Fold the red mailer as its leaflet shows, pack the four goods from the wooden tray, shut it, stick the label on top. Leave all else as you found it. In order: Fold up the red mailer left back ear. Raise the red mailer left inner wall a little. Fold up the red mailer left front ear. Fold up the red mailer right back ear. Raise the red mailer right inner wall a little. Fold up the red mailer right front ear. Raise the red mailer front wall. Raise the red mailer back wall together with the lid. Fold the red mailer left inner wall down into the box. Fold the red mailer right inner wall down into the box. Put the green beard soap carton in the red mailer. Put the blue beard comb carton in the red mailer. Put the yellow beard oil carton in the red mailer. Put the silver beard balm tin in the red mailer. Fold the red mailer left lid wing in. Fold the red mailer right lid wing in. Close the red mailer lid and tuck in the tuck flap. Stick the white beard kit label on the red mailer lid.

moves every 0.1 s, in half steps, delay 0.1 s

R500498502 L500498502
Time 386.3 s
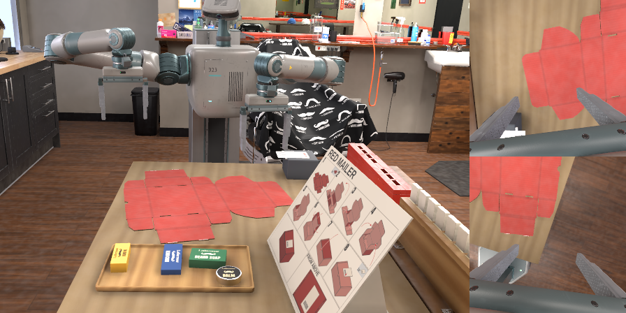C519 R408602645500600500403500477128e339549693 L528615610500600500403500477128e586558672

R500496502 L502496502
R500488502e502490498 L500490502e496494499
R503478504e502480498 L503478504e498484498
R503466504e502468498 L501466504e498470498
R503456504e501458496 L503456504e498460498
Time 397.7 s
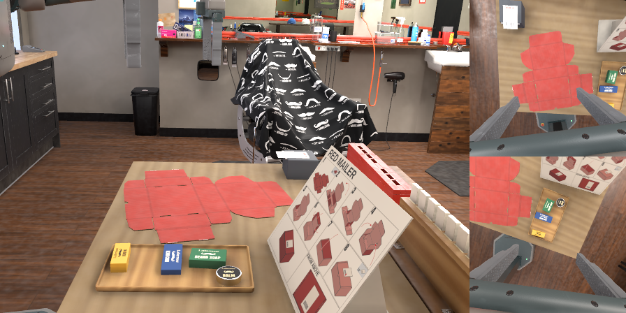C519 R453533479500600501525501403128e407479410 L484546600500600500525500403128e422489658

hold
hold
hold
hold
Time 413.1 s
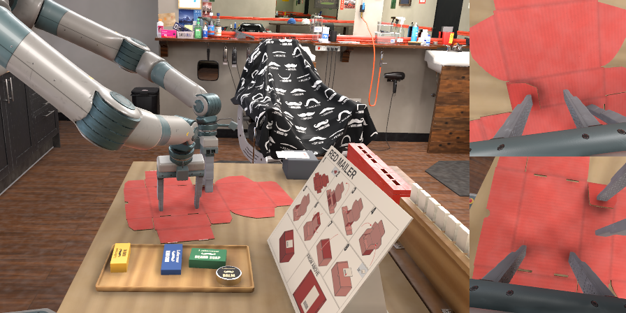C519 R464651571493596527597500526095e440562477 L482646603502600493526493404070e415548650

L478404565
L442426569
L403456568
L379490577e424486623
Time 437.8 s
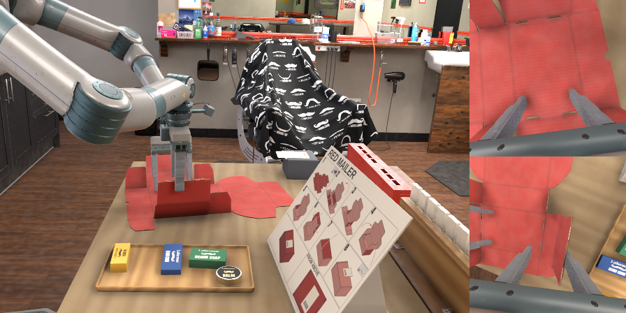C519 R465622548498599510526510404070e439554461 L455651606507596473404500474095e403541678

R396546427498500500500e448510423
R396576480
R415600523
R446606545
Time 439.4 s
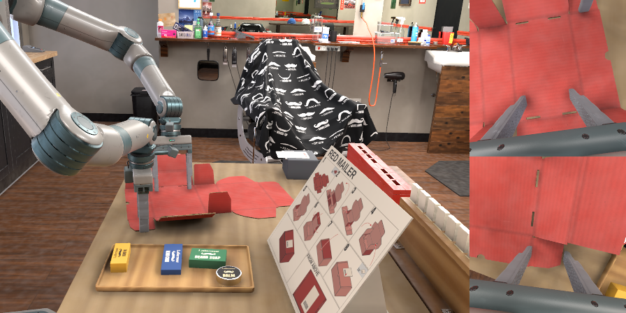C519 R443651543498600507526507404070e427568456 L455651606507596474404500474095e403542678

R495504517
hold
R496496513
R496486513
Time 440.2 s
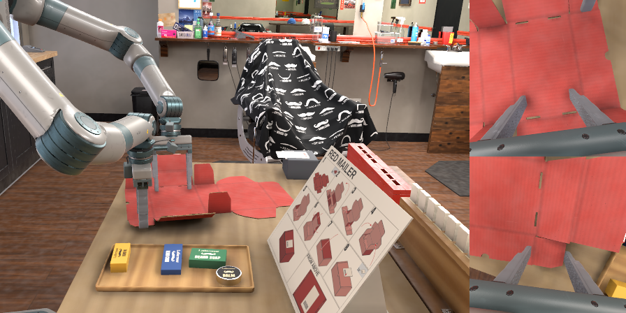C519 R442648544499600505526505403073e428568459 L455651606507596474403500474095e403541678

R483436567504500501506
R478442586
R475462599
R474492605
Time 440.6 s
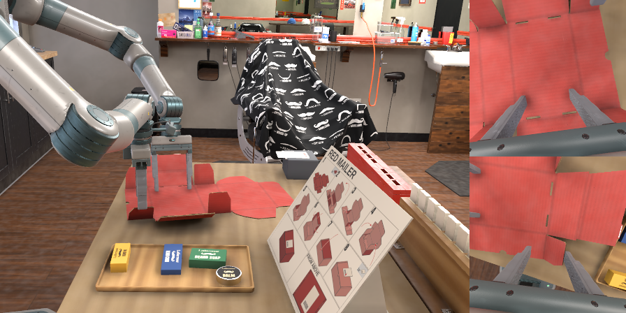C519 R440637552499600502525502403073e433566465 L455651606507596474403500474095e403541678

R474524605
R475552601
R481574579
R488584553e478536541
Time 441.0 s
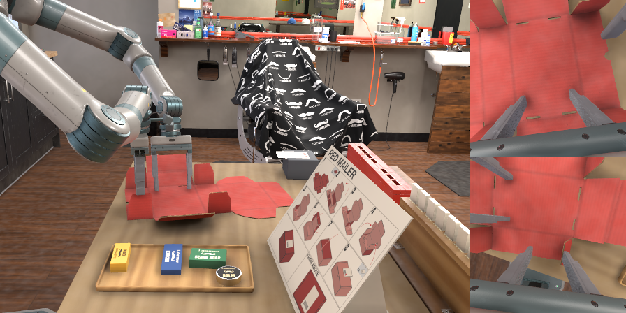C519 R435636570499600504525505403067e435569480 L455651606507596473403500474095e403542678

R491566534
R494538520
R500494500
R508450478
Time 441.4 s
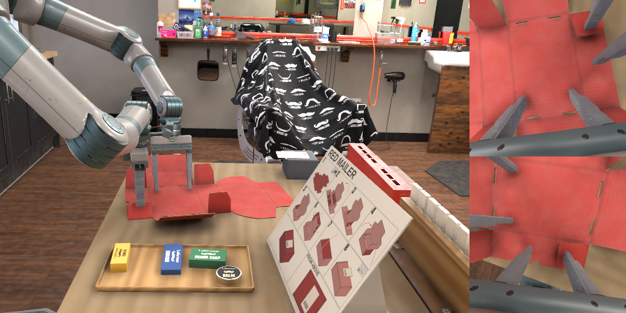C519 R434647574498600506526506404070e432575486 L455651606507596473403500474095e403541678

R515414454
R518404437502500498480
R518430437506502476500
R515462444509502453500
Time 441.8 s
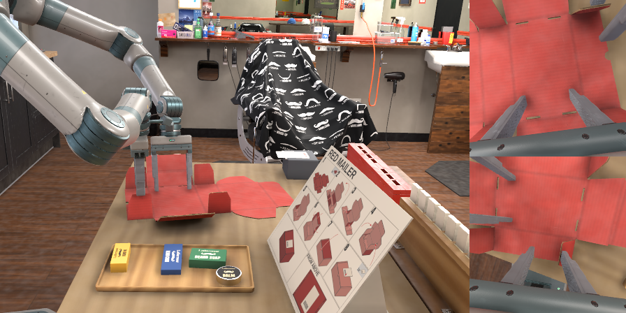C519 R436635567500600507526507404049e434570479 L455651606507596473403500474095e403541678

R511486453511502433500
R510490459514502424500e454526444
R511488461515504422500e447532449
R511486461515504422500
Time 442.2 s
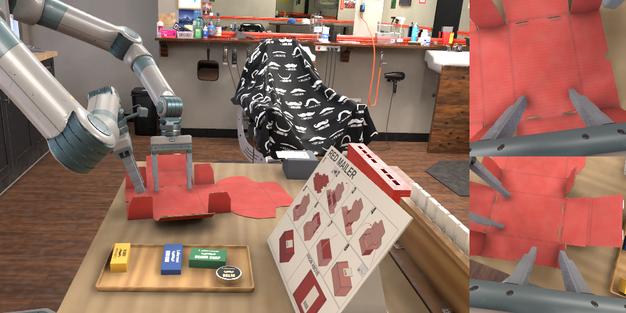C519 R438631559535593513527504404050e429571468 L455651606507596474403500474095e403541678

R508484460515504422500
R507482462514502426500
R503484475512502447500
hold
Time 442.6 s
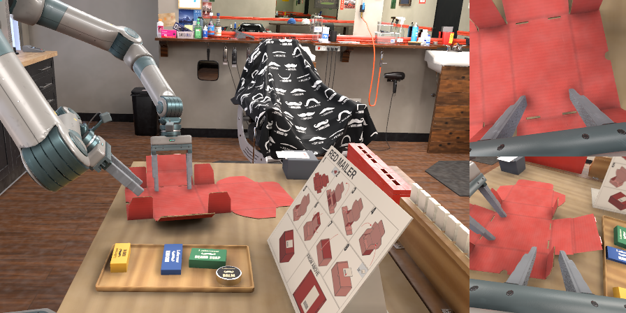C519 R439629553570569519526500403050e419577461 L455651606507596474403500474095e403541678

R502496498504500487500
hold
hold
hold
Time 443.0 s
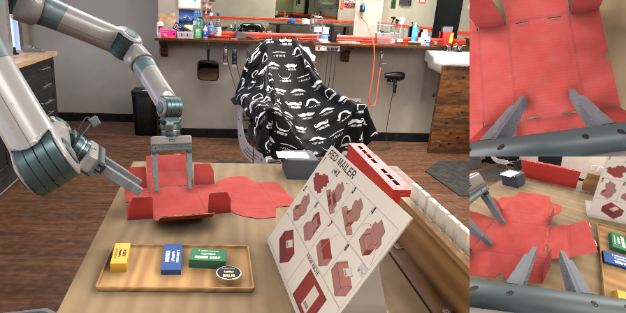C519 R439628552576561520526500403050e415579458 L455651606507596474403500474095e403541678

hold
R500526500499500496500e496504503
R500554498500500492500e484514503
R498576498502500489500e474522505
R496578499504500489460e470526504
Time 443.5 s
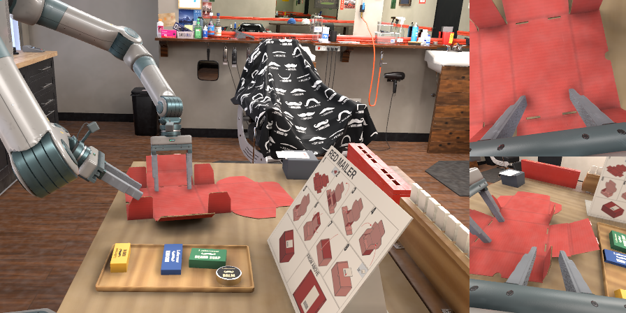C519 R439633552578559520525499403050e414580459 L455651606507596474403500474095e403541678

R496556501502500491460e479520506
R497530505501500496464
hold
hold
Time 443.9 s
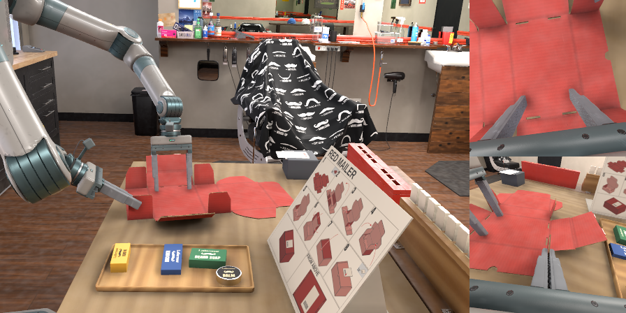C519 R439641552581555521525500403002e410584460 L455651606507596474403500474095e403541678

R500508502
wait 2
R503504504498500511500
R507502503496500519500
R513498506492500534500
R520494506490500545500e553458502
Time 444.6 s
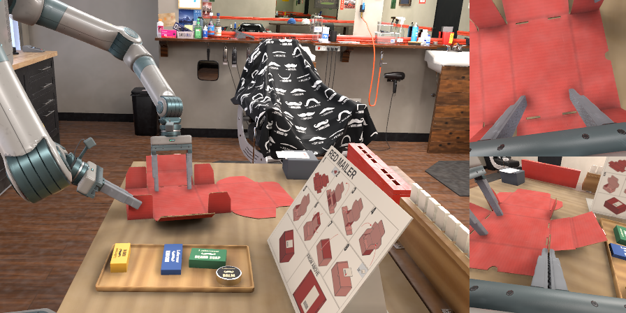C519 R439641552579557520525499403002e411583460 L455651606507596474403500474095e403542678

R526492507486500554500e569448507
R532490508485500560500
R536492509484500564500e569444517
R541494510483500569500
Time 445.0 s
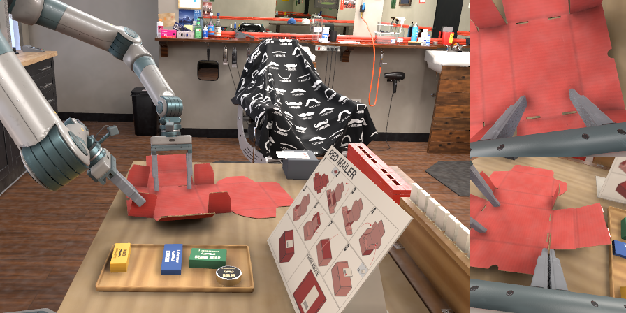C519 R441640552560579515526499403002e421576461 L455651606507596474403500474095e403542678

R543496512482500573500
R545500513481502577500
R547504513479502578500
R545510513479502578500
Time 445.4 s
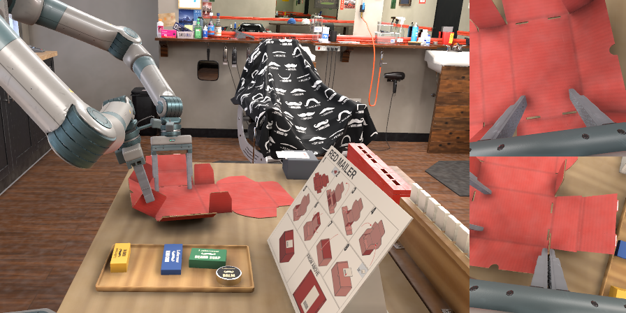C519 R447638554522597505527499404003e433566466 L455651606508596474404500473095e403542678

R543516512480502573500
R539520511483502569500
R533522510484502562500
R526524509485502556500 L494530499500502500505
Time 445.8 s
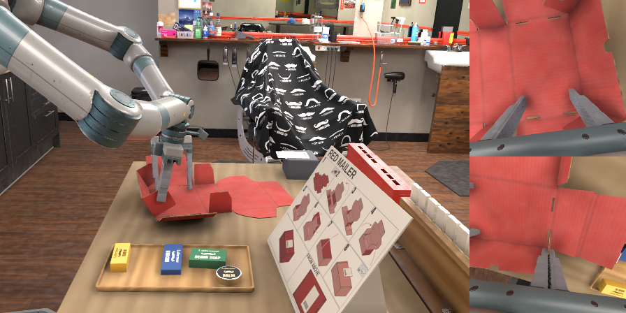C519 R454639556476597493526500403002e442561482 L455651606507596474404500473095e403542678

R520522508487500547500 L495508497
R514522507489500537500 L495474495498502500500e504480507
R507518505494500524500 L496428489494502501500e502456522
L497378482490502500500e499432537
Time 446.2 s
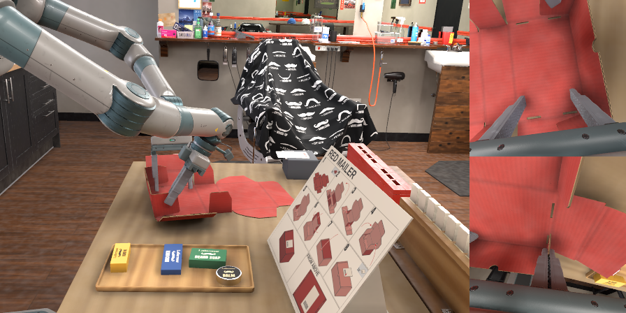C519 R458641557447584486526500403002e444560502 L455651606507596474404500473100e403541678

L490364457487502498500e502436530
L476386419486502501500e513454506
L465432383486502501500
R496506499500502500500 L462472359488502502500
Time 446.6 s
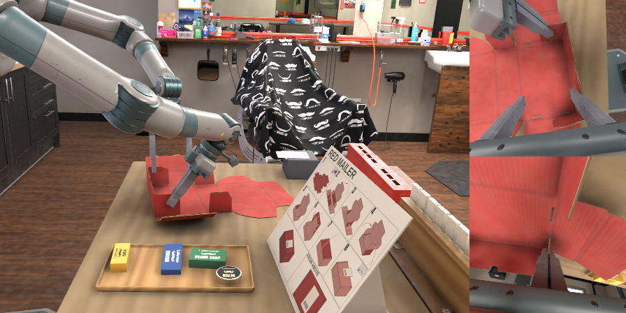C519 R459642557443581485526500403002e444560506 L454632600508594468403499474100e403531683

L472528379
L490582418
L509610464e509574441
L520608490e501566453
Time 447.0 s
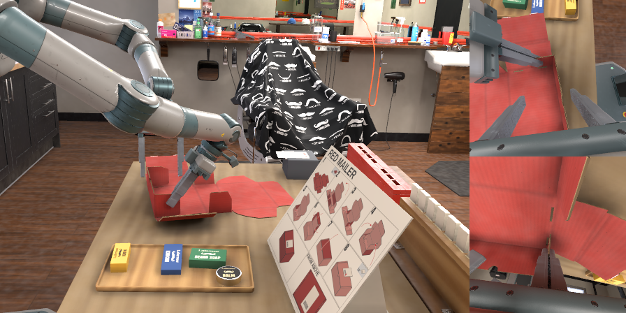C519 R459642557442580485525500403002e444560507 L450632581506593463403496475100e408536674

R494504501 L521584502e499548464
L513560504
L505544503
L502536502
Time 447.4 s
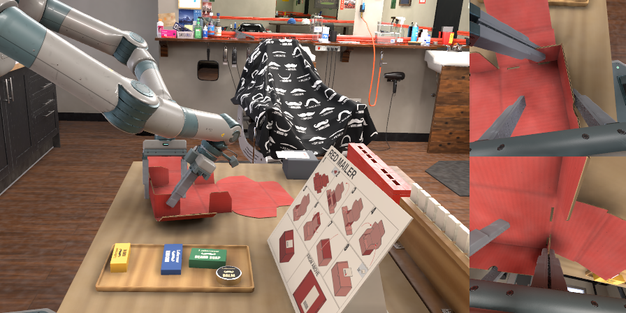C519 R459642557443580485525500403002e444560507 L453648579506593463403496475100e408545667

L500528502
hold
hold
hold
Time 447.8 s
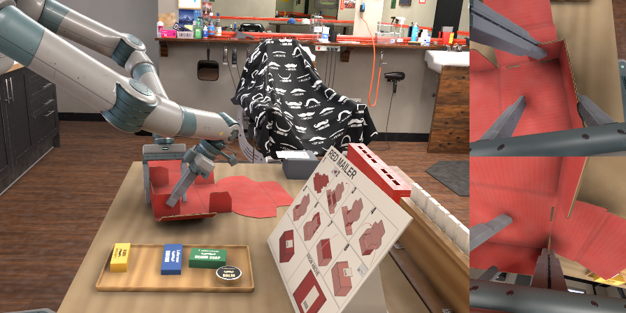C519 R459642557444581485526500403002e444560506 L453650579509592463403499475098e407547667

R502500500500500500500
hold
hold
hold
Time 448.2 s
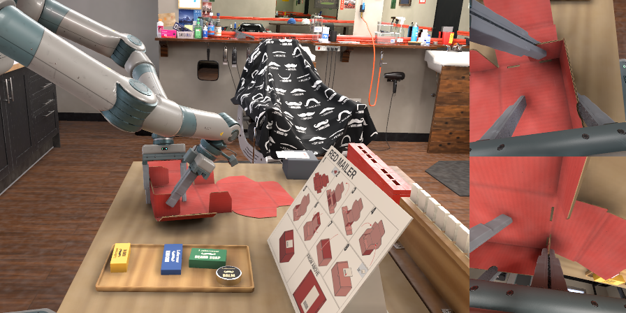C519 R459642557444581485526500403002e444560507 L453650579510592463403500475098e407547667

hold
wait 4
R500500500500500500528
hold
R500500500 L496522501
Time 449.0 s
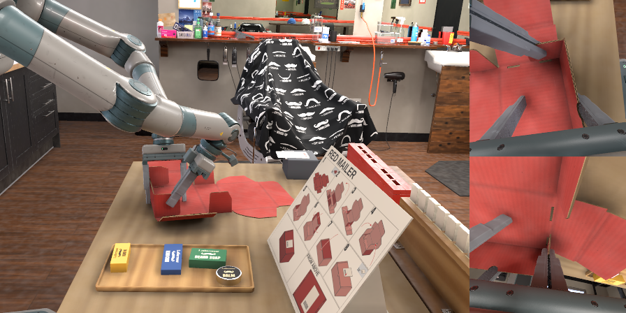C519 R459642557444581485525500403015e444560507 L453650579510592463403500475099e407547667

hold
R506490501
R522468506500498502500
R539450511506488499500
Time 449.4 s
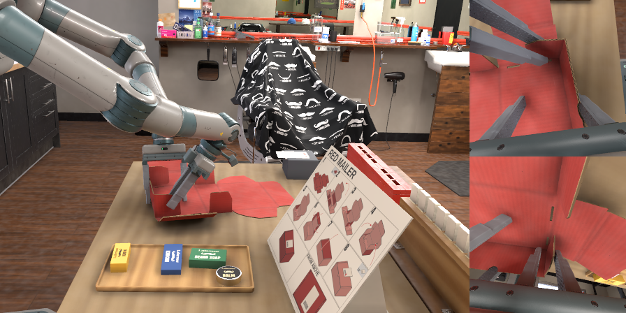C519 R459642557444581485525500403030e444560507 L454650579510592463403500475099e407547667

R547444511515466495500
R549448511522444489500
R551454508528430486500
R555460510530424486500
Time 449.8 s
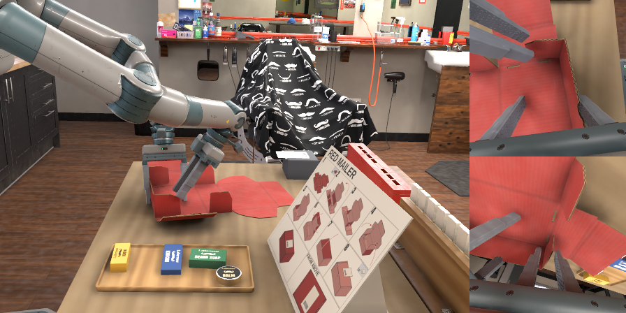C519 R465634559448584482539505408030e447554509 L454650579510592463403500475099e407547667

R559466509532424486500
R561472510532424486500
R566478513532424486500e516464487
R568482515532424486540e516466487
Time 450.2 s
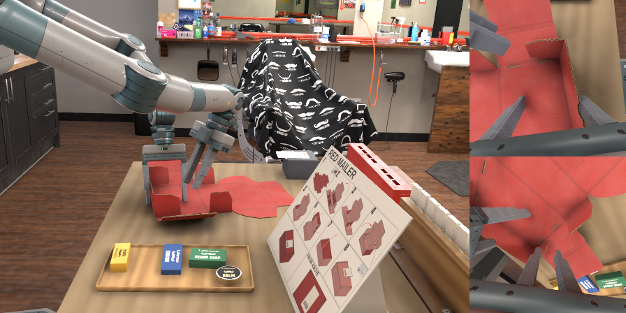C519 R475628560464591479575514435030e450549508 L454650579510592463403500475099e407547667

R571490517532424486540
R569500517532424486540
R567514517532422486526
R558530517531424484500
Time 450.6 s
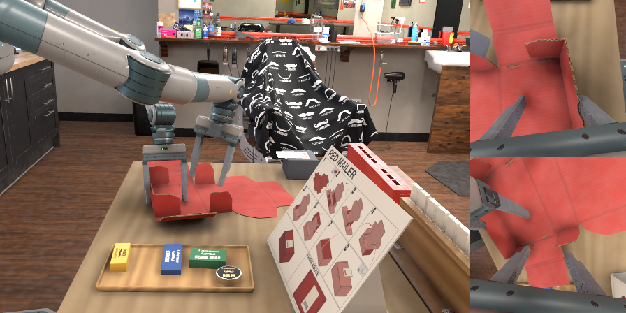C519 R486625563480597484596515476080e452544505 L454650579510592463403500475099e407547667

R545548513531428484500
R529566511526440487500
R515580505517460493500
R507578503
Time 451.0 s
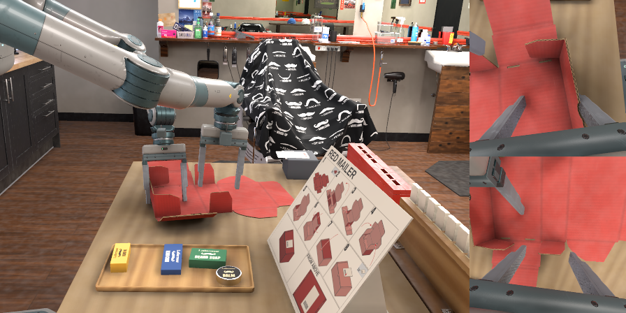C519 R494632566493600495598508519096e452546501 L454650579510592463403500475099e407547667

R502554502
R502528500
hold
hold
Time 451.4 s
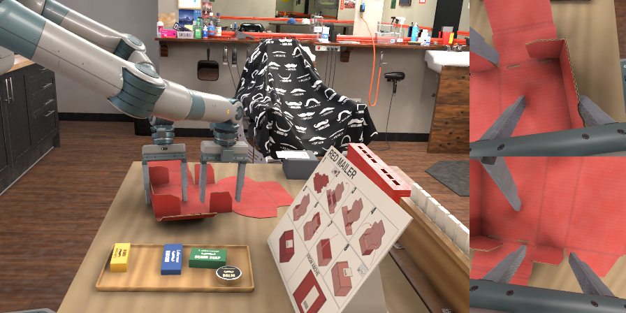C519 R495642566495600498596506527096e449551502 L454650579510592463403500475099e407547667

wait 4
R500500498
hold
hold
hold
R484500493
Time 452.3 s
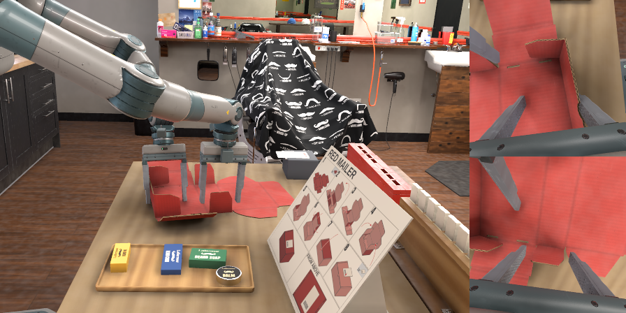C519 R495642566495600498596505527096e449551502 L454650579510592463403500475099e407547667

R471500487502502500500e500502467
R466494484e500498461
R471484487
R472478491
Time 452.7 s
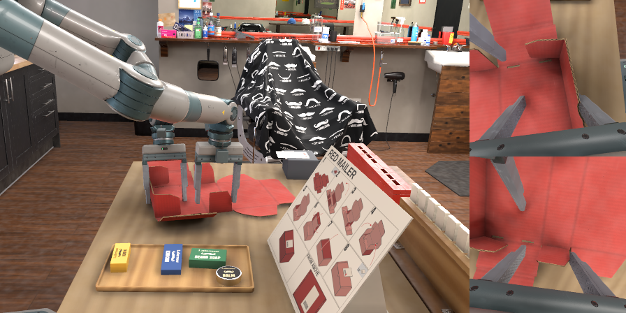C519 R491642564496600499596504526097e449551498 L454650579510592463403500475099e407547667

R468474492
R467474490
R467476488497500505488
R467482488
